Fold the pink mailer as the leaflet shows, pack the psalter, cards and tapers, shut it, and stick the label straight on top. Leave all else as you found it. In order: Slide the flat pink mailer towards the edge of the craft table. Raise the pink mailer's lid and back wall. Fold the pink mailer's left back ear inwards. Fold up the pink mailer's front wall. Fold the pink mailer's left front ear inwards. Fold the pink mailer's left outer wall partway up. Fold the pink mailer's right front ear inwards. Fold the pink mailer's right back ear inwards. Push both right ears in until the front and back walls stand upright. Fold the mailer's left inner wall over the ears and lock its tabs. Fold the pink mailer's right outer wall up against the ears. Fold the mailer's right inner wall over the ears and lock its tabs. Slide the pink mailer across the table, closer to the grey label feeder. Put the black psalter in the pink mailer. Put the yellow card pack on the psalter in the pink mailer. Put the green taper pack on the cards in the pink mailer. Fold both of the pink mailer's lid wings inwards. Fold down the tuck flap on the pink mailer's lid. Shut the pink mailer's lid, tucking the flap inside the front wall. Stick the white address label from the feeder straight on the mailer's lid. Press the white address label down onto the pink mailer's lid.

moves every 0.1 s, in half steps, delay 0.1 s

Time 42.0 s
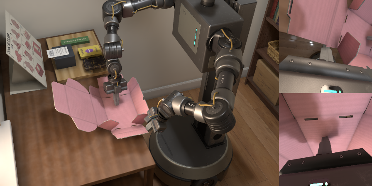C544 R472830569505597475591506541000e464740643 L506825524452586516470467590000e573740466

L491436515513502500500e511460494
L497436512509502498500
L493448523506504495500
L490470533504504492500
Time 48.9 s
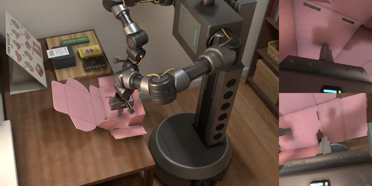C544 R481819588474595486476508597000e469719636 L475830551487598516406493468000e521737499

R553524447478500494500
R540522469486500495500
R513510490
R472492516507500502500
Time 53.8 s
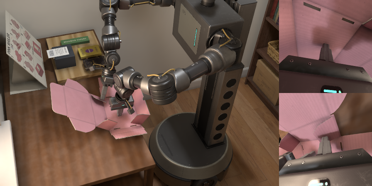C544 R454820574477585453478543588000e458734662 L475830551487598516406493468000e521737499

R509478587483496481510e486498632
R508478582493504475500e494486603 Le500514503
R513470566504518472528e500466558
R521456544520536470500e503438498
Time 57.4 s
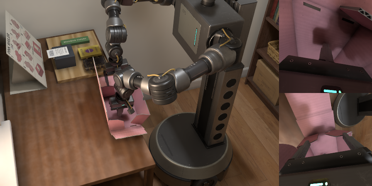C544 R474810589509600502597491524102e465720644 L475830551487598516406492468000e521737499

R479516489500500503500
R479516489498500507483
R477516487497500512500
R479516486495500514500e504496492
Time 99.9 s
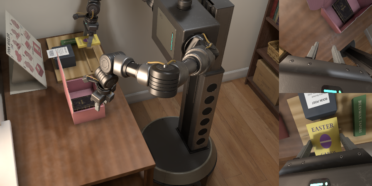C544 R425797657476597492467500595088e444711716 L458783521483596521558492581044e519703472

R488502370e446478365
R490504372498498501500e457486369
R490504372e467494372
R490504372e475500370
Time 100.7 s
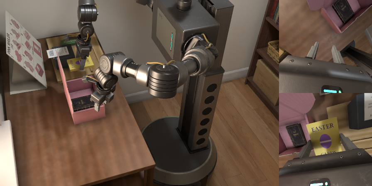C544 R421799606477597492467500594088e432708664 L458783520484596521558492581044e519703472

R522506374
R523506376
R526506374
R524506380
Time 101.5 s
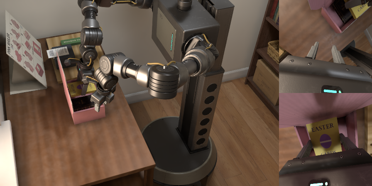C544 R428801568476597492467500594088e440712630 L458783520483596521558492581044e519703472

R500500503
hold
R500506497
R498540501
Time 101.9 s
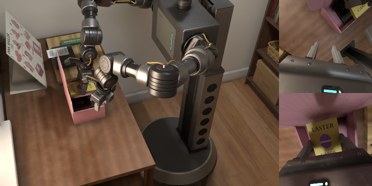C544 R428801568476597492467500594088e440713630 L458783520483596521558492581044e519703472

R497580502e496548488
R497604502
R498598497
R502572499
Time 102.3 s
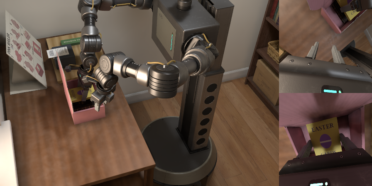C544 R428817568477597492467500594088e439724628 L458783520483596521558492581044e519703472

R500544500500500500516
R500518503
hold
hold
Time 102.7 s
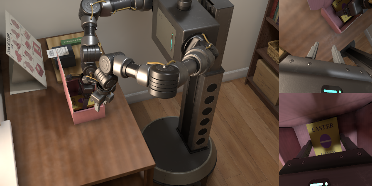C544 R428825568477597492467500594103e439728627 L458783520483596521558492581044e519703472

R500492500
R500452500
R500408500
R498382504
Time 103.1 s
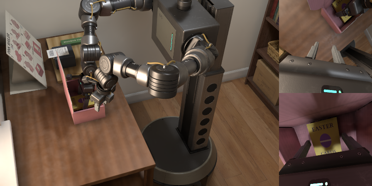C544 R428819568477597492467500594104e439722628 L458783520484596521558492581044e519703472

R498388514500500500494
R493418543500500497500
R485448575501500494487e482452575
R479476604504500492500e473472596
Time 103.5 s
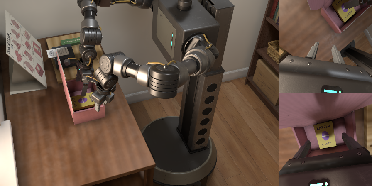C544 R427800573477597492467500594093e437710638 L458783520483596521558492581044e519703472

R476486617504500492494e473482606
R477494624504502492500e475492615
R477494624502502493495e483490619
R477496621504502492500
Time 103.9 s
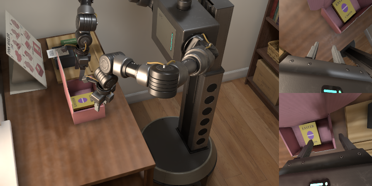C544 R422797596482598494467500594080e433707660 L458783520483596521558492581044e519703472

R477496621504500492500
R476502622504500489500
R476506622504502489500
R474508624504502489500
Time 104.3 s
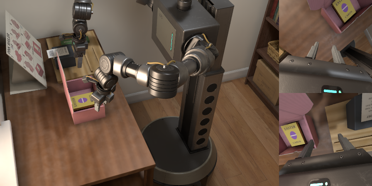C544 R418797620488599496467500595080e433708682 L458783520483596521558492581044e519703472

R476508620504502489500e518506595
R474508621504502489500e522504591
R476508620504502492500
R474508621502500493500
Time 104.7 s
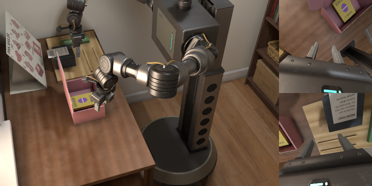C544 R413799644495600498469500595080e437710701 L458783520483596521558492581044e519703472

R474510621504500495500
R473510622502500496500
R474510621e535512572
R476508620e537512568
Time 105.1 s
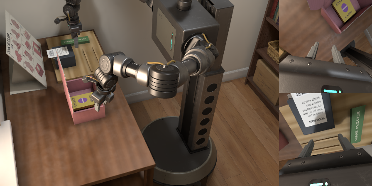C544 R408801668498600499469500595080e444713717 L458783520483596521558492581044e519703472

R474508621e538510562
R476508622
R477508614
R485506575
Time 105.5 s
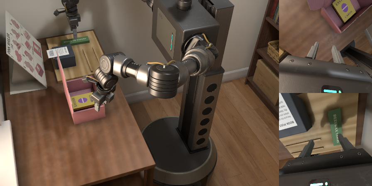C544 R403802691499600499469501595080e451715729 L458783520483596521558492581044e519703472

R493502530
hold
R500498497
hold
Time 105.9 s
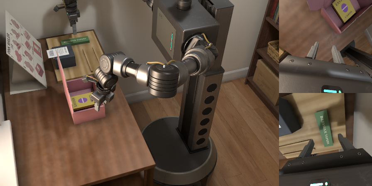C544 R402803698498600499469500595080e452716730 L458783520483596521558492581044e519703472

R500520500
R500558500
R500584497
R500584497
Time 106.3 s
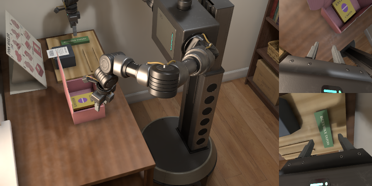C544 R402810698499600499469500595080e450720729 L458783520483596521558492581044e519703472

R499570498
R500560500
R500542500500500500460
R502520499500500500460
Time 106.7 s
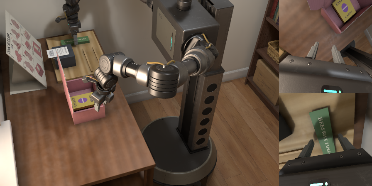C544 R402823698499600500469500595080e448726727 L458783520483596521558492581044e519703472

R502504499500500500460
R500498500500500500473
hold
hold
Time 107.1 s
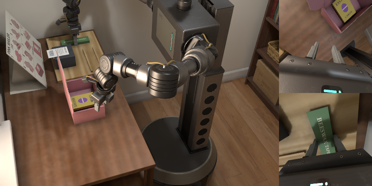C544 R402825698499600500469500595049e448726727 L458783520483596521558492581044e519703472

R502472499
R502424499
R502386496
R504374492500498500500
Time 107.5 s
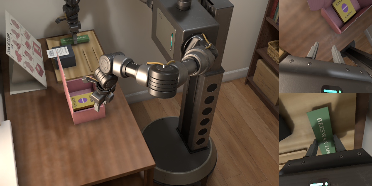C544 R402816698499600499469500595048e450721729 L457783520484596521558492581044e519703472

R506396472500492500500
R512428443500482500500e493456478
R519464410502472499500e478460459
R523488386502464499500e466466440
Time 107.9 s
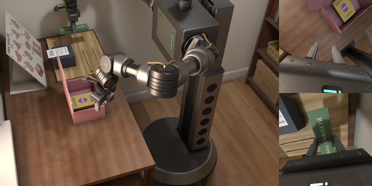C544 R403798690498600499461500592048e450713726 L458783521484596521558492581044e519703472

R526500374500460500500
R528504370500458500500
R529504374499456498500
R529506377499450498500
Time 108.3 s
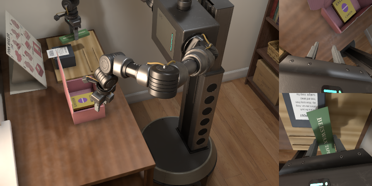C544 R408798666498600500438499579048e442709711 L458783520484596521557492581044e519703472

R525504382499444498500
R525502385498436501500e472484411
R524500390498430501500
R523498396500426500500
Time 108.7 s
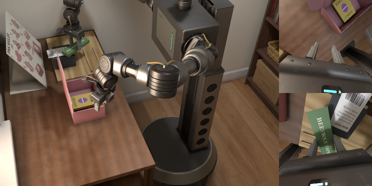C544 R413799643499600499412500548048e436707694 L458783520484596521558492581044e519703472

R522498397499424498500
R522498397499424498500
R522500394498428501500
R524500393500436500500
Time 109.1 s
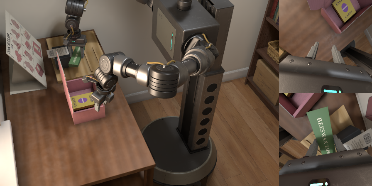C544 R418799623500600499400500499048e433705676 L458783520484596521558492581044e519703472

R525502388500448500500
R525504382500466500500
R526506376498482501500
R526506374
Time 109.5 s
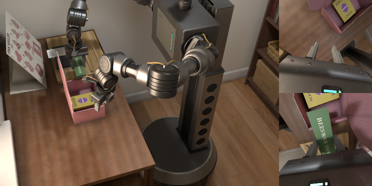C544 R422799600501600499405500468048e434706654 L458783520483596521558492581044e519703472

R527506371
R528508370
R522506397
R513502445
